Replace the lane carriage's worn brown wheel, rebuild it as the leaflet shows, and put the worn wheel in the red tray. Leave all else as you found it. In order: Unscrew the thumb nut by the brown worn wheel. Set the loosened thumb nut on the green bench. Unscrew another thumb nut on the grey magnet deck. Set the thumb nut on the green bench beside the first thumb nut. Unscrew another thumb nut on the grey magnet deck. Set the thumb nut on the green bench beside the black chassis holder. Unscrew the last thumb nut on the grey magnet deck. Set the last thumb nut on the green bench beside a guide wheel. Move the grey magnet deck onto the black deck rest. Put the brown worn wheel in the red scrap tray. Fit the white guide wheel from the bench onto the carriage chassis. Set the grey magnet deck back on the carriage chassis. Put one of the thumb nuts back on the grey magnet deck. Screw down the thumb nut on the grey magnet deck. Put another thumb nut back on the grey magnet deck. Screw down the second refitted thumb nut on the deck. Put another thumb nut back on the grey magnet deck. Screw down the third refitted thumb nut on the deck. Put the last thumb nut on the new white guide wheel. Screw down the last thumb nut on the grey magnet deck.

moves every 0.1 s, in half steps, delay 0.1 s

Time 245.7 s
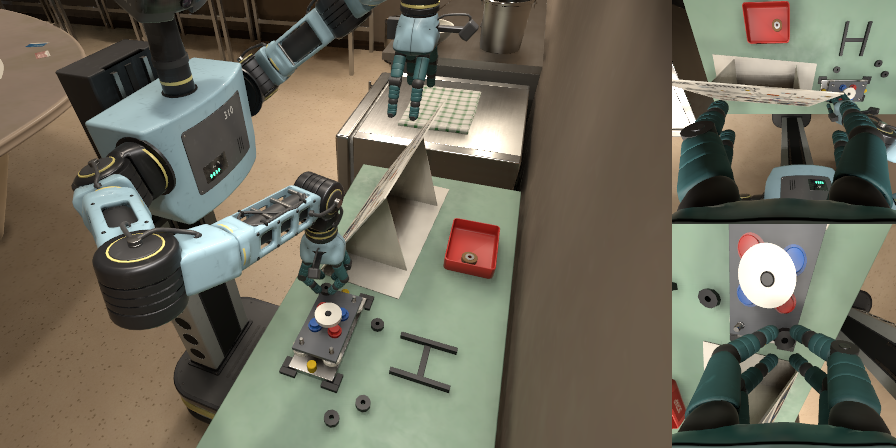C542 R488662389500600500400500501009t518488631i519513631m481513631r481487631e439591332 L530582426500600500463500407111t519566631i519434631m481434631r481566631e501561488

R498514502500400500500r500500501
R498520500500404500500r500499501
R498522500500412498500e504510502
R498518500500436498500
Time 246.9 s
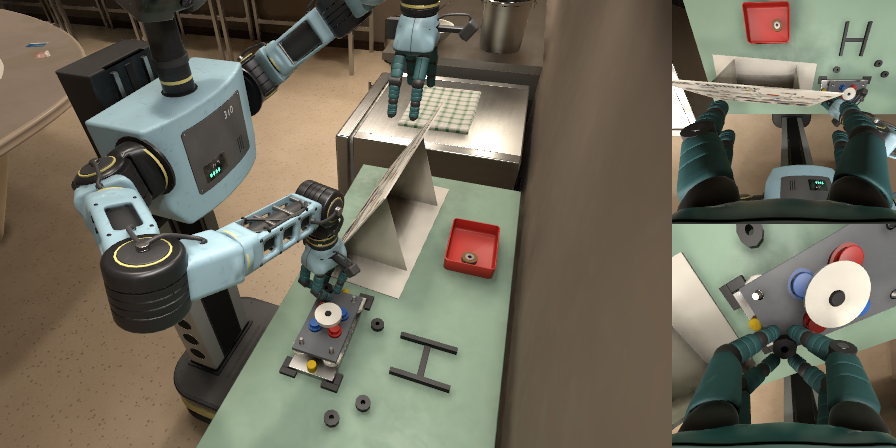C542 R488667389500600500425500433004t518490631i519511631m481511631r481490631e439593332 L530582426500600500463500407111t519566631i519434631m481434631r481566631e501561488

R498498500500608500500t500504500i500496500m500495500r500505500e502498502
R498500500500636500500i500496500
R498498500500652500500t500503498i500497498m500496498r500504498
R498500502500656500500t500508496i500490495m500489494r500510494e502496502
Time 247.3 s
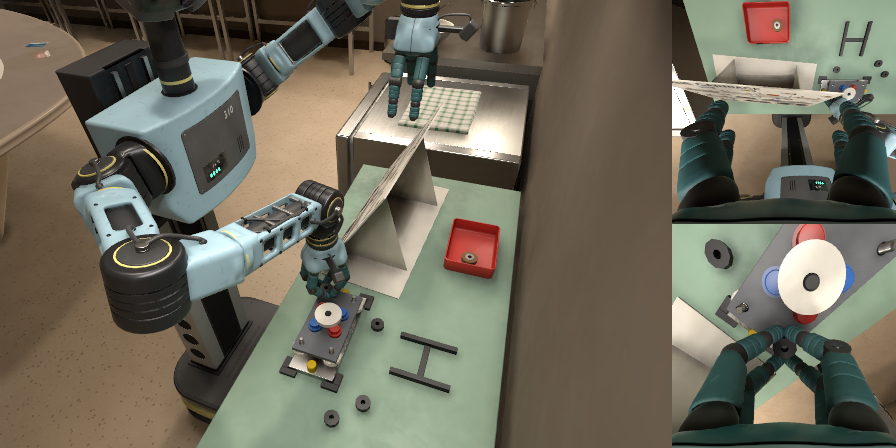C542 R488666389500600500402500481000t518493632i519507631m481508632r481493632e439593332 L530582426500600500463500407111t519566631i519434631m481434631r481566631e501561488

R498500502500660500500t500512493i500484491m500482490r500517490
R498498502500660500500t500513494i500483491m500481490r500518490
R498498502500660500500t500512494e504496504
R498498502500660502500
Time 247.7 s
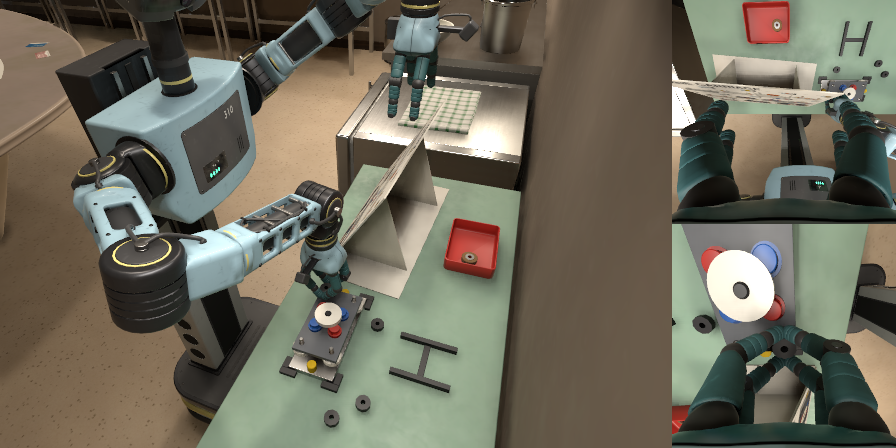C542 R488667389500600500420500561000t519495630i519506630m481506630r481495630e439593332 L530582426500600500463500407111t519566631i519434631m481434631r481566631e501561488

R498498502500660502500
R498498502500660502500e504494504
R498498502500660500500
R498498502500660500500
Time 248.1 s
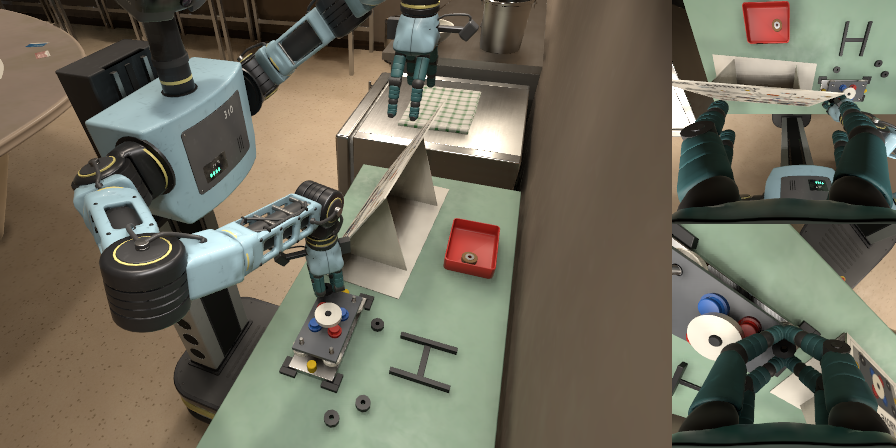C542 R488667389500600500492500600000t519495630i519506630m481506630r481495630e440592333 L530582426500600500463500407111t519566631i519434631m481434631r481566631e501561488

R498498502500660500500
R498498502500662500500e502496502
R500498502500662500500
R500496502500660500500
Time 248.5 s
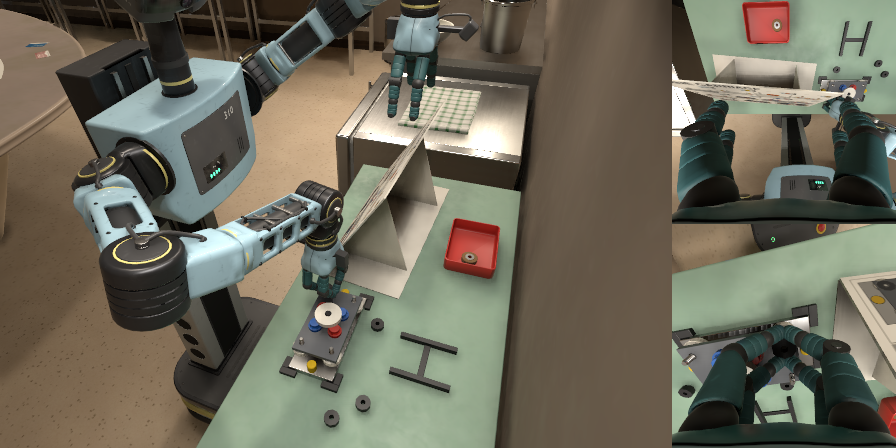C542 R487667389500600500570500572000t519495630i519506630m481506630r481495630e440592333 L530582426500600500463500407111t519566631i519434631m481434631r481566631e501561488

R498496502500652500500e502496502
R498498502500614500500
hold
hold
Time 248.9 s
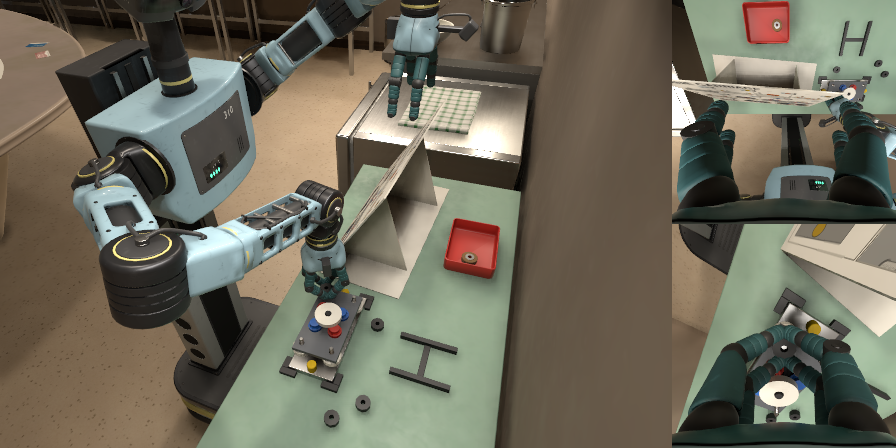C542 R487667389500600500600500506000t519495630i519506630m481506630r481495630e440591333 L530582426500600500463500407111t519566631i519434631m481434631r481566631e501561488

Rt500510495i500486493m500485492r500514493
Rt500508496i500489495m500488494r500511494
hold
R500496502500498500500t500505497i500492496m500491496r500508496
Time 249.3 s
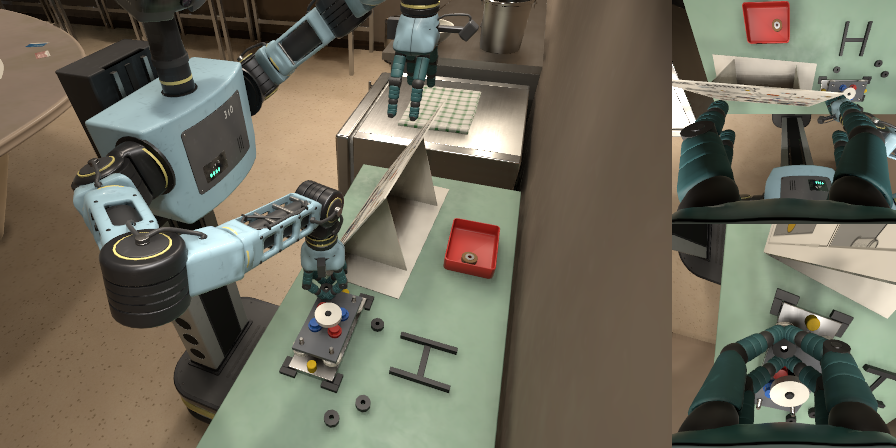C542 R487667389500600500600500498000t519495631i519506630m481506631r481495630e440591333 L530582426500600500463500407111t519566631i519434631m481434631r481566631e501561488

R500496502500486500500t500501499i500498499m500498499r500502499
R498498502500464500500t500494501i500506501m500506501r500493501
R498498502500426500500
R498498502500388500500e500498500
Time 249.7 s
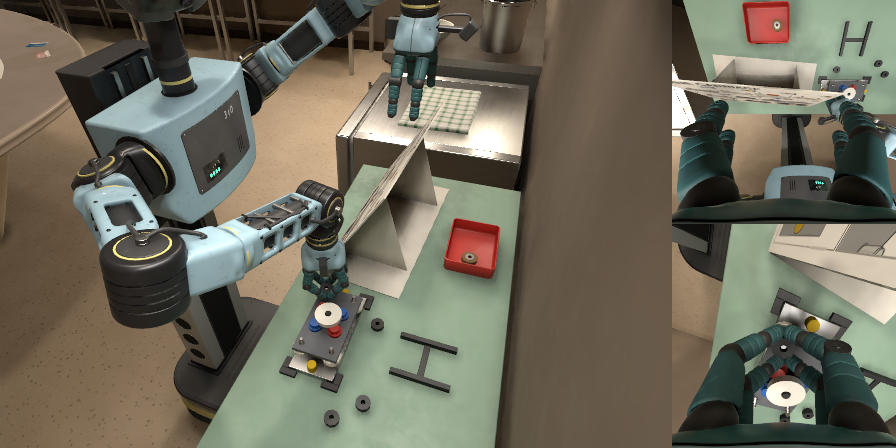C542 R488666389500600500599500513003t519490631i519509631m481510631r481491631e440591333 L530582426500600500463500407111t519566631i519434631m481434631r481566631e501561488

R498500500500360500500t500498500m500502500
R498500500500346500500
R498500500500342500500
R498498502500340500500e502504500
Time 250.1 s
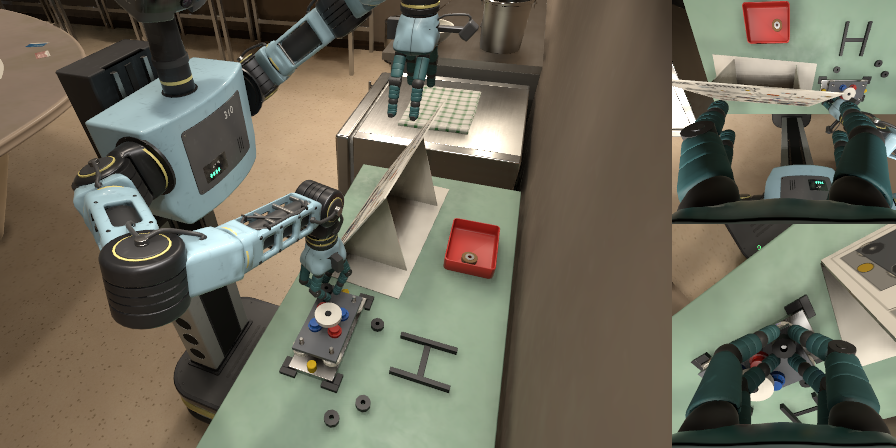C542 R487667389500600500563500578007t519488631i519512631m481512631r481488631e439592333 L530582426500600500463500407111t519566631i519434631m481434631r481566631e501561488

R498498502500340498500
R500498502500340498500e502498502
R500500502500340500500
R498500502500340500500
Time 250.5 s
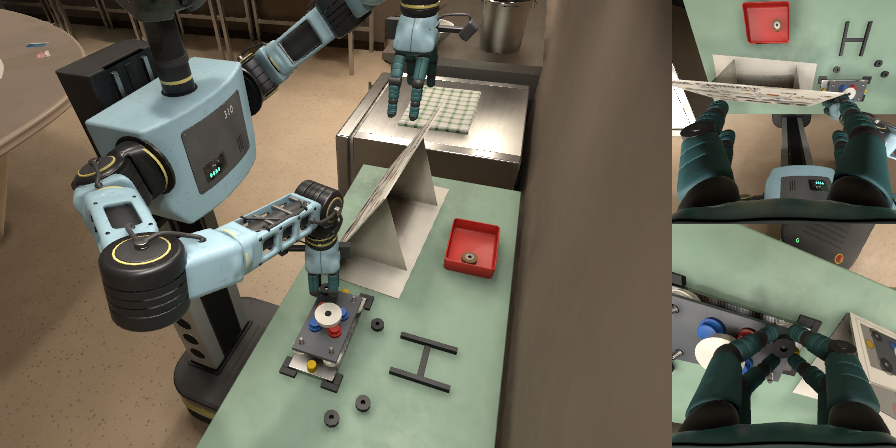C542 R488667389500600500483500599007t519488631i519512631m481512631r481488631e439592333 L530582426500600500463500407111t519566631i519434631m481434631r481566631e501561488

R498498502500340500500e502504500
R498498500500338498500
R498498500500338498500e502500502
R498500502500338498500
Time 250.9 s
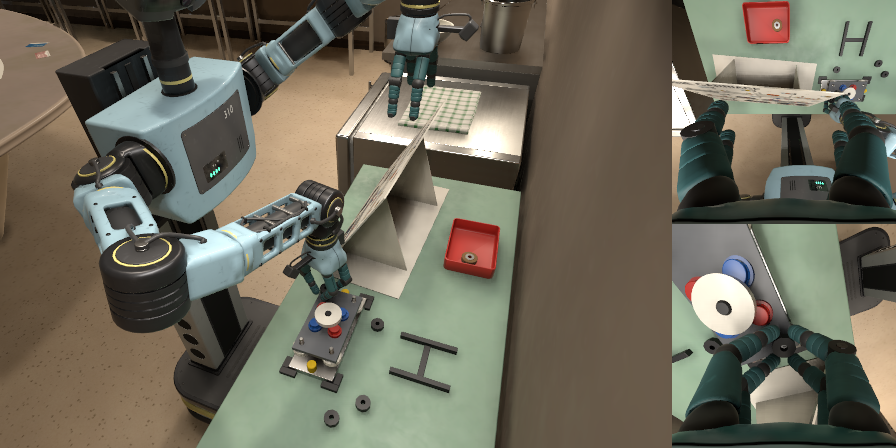C542 R488666389500600501415500552007t519488631i519512631m481512631r481488631e439593332 L530582426500600500463500407111t519566631i519434631m481434631r481566631e501561488

R498500502498340500500
R498500502498340500500e502502500
R498498502500340500500
R498498500500348500500e500498500
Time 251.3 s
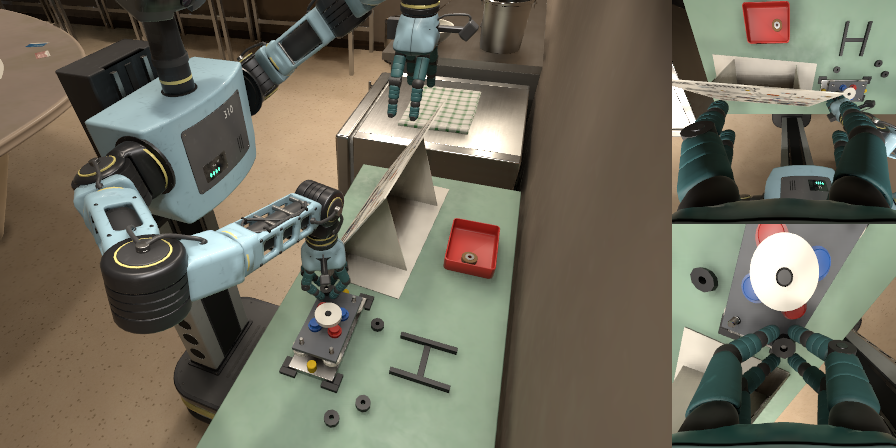C542 R487667389500600500404500470007t519488631i519512631m481512631r481488631e440593332 L530582426500600500463500407111t519566631i519434631m481434631r481566631e501561488

R498498500500386500500
R498498500500432498500
R498500502
hold
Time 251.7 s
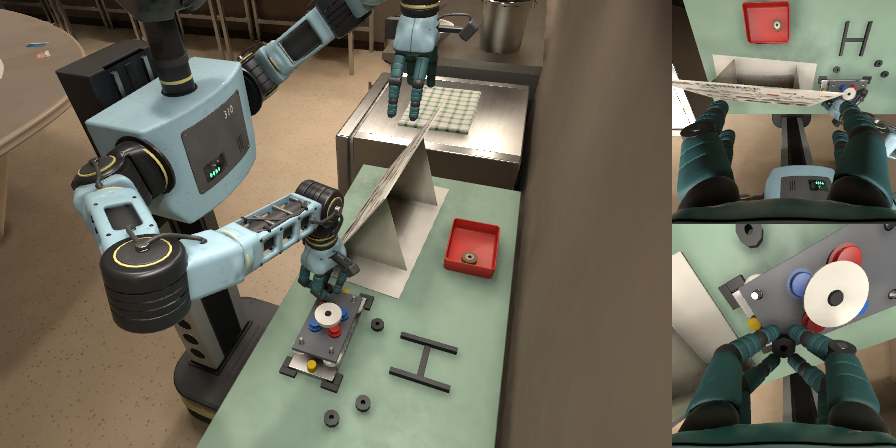C542 R487666389500600500430500429007t519488631i519512631m481512631r481488631e439593332 L530582426500600500463500407111t519566631i519434631m481434631r481566631e501561488

hold
hold
R500498502500506500500t500505500i500495500m500495500r500505500
R500498502500514500500
R500498502500526500500t500505500i500495500m500495500r500505500
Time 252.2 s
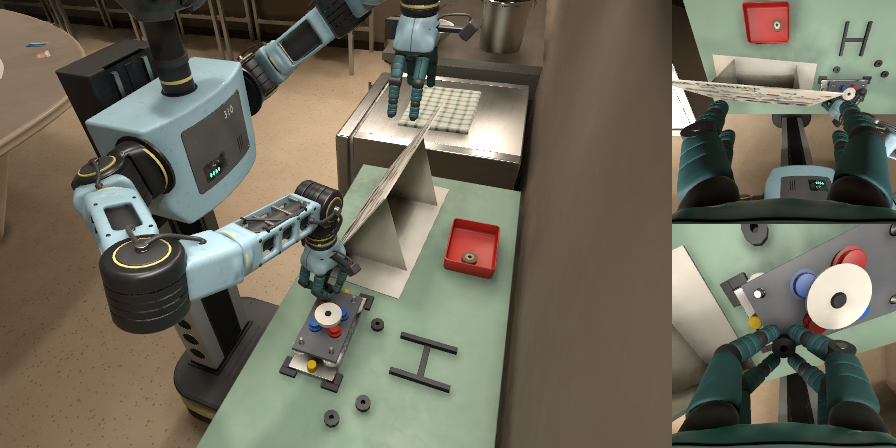C542 R487667389500600500430500429004t519490631i519510631m481510631r481490631e439593332 L530582426500600500463500407111t519566631i519434631m481434631r481566631e501561488

R498500502500542500500t500504500i500495500m500495500r500505500
R498500500500578500500t500504498i500493497m500493497r500507497
R498500500500612500500t500508496i500488494m500488494r500511494e502498502
R498500502500638500500t500510495i500486492m500485492r500514492
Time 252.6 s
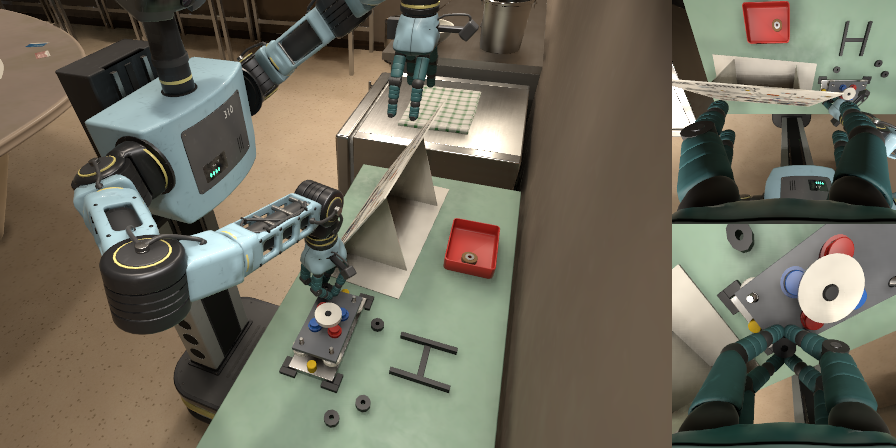C542 R488667389500600500414500450000t519493631i519507631m481507632r481494631e439593332 L530582426500600500463500407111t519566631i519434631m481434631r481566631e501561488

R498498502500650500500t500510495i500485492m500484491r500515492
R498498502500656500500t500511494i500484491m500483490r500516491e504496504
R498498502500658500500i500483491m500482490r500516491
R500498502500658500500t500512494i500483490m500482490r500517491
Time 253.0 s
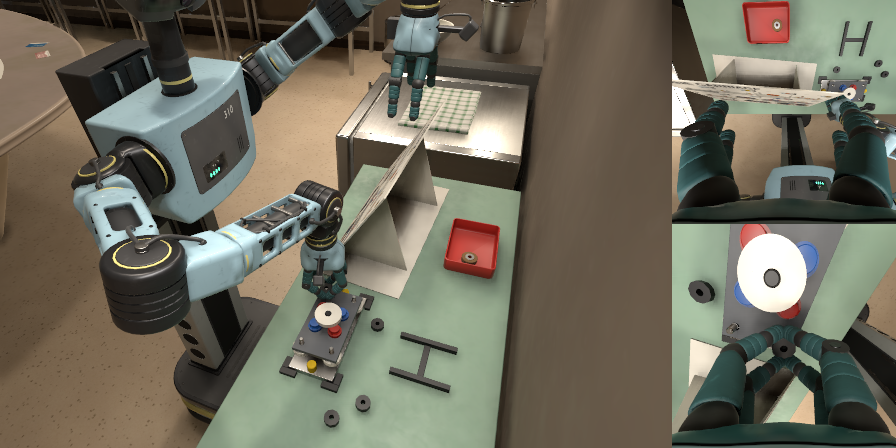C542 R487667389500600500403500525000t519494630i519505630m481506631r481495630e439593332 L530582426500600500463500407111t519566631i519434631m481434631r481566631e501561488

R498498502500660500500e502494502
R498498502500660500500
R498496502500660500500
R498496502500658502500e502494502
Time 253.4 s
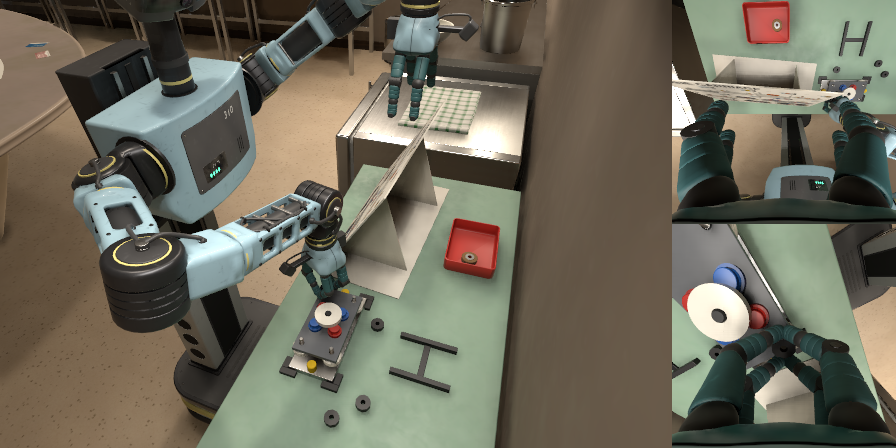C542 R487667389500600500454500589000t519494630i519505630m481506631r481495630e439592333 L530582426500600500463500407111t519566631i519434631m481434631r481566631e501561488

R498496500500658500500
R498498500500658500500
R498498500500658500500e500496500
R498498502500660500500
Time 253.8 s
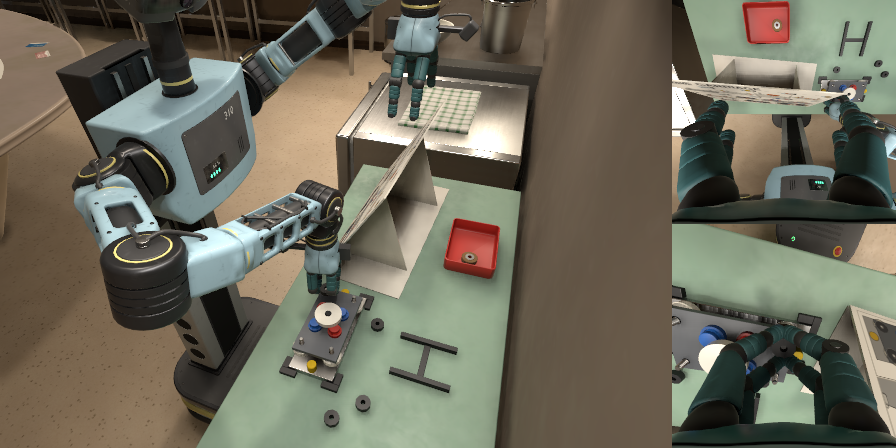C542 R488667389500600500535500594000t519494630i519505630m481506631r481495630e440592333 L530582426500600500463500407111t519566631i519434631m481434631r481566631e501561488

R498496502500660500500
R498496502500660500500e502494502
R498496502500650500500
R498498502500612498500
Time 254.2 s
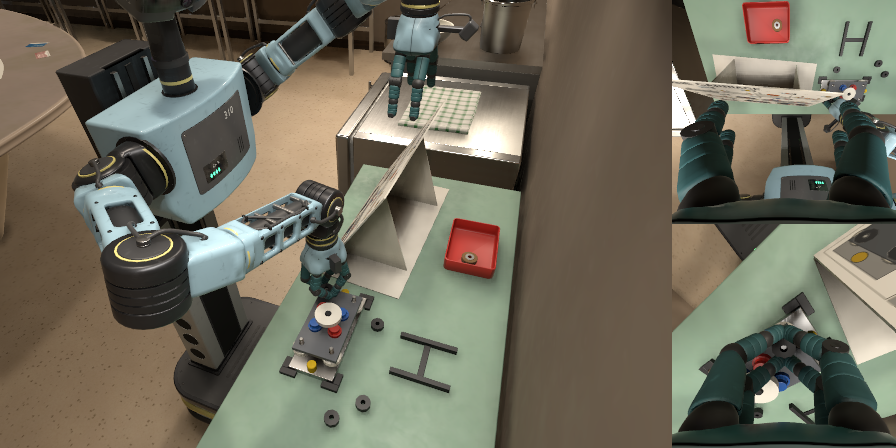C542 R488667389499600500593501536000t519494630i519505630m481506631r481495630e440591333 L530582426500600500463500407111t519566631i519434631m481434631r481566631e501561488

R498498502500566498500
hold
Rt499510496i500486493m500484492r500514493
Rt499508496i500488494m500487493r500511494
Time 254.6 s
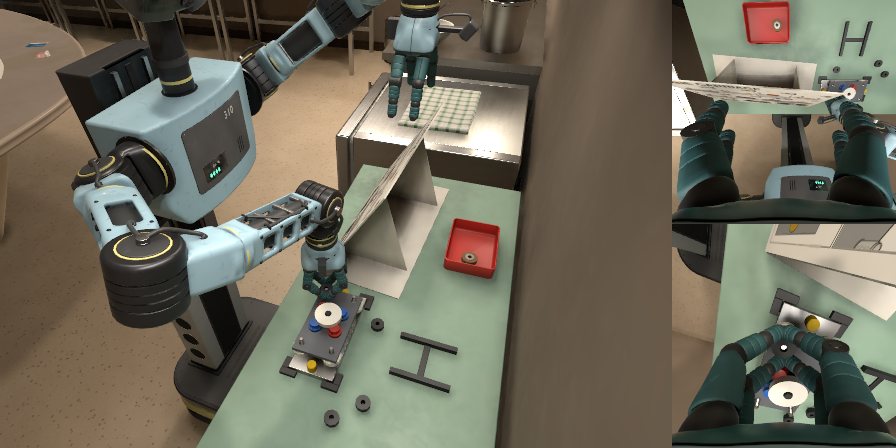C542 R488667389500600500600500499000t519494630i519505630m481506631r481495630e440591333 L530582426500600500463500407111t519566631i519434631m481434631r481566631e501561488

hold
R498496502500498500500t500508496m500487493
R498496502500486500500t500505497i500493496m500491495r500507496
R498496502500464500500t500499499i500501499m500500498r500499499
